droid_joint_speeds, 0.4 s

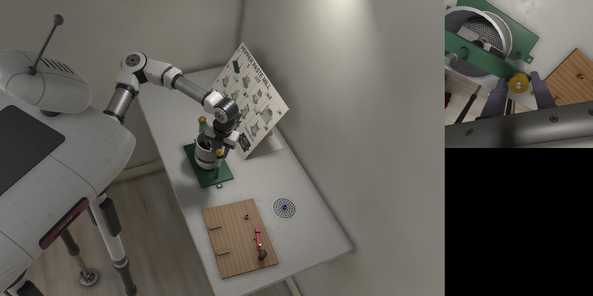R joints -21 106 81 115 72 91 76, 572 -270 182, 0 1 -100, 15 -99 -1, 37. Torso joints 584. Camera -199 -634 1304, 56 26 -79, 52 -85 9

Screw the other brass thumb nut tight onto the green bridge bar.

[-0.02, 0.15, 0.08, 0.00, -0.09, -0.14, -2.06, 0.66, -0.001]
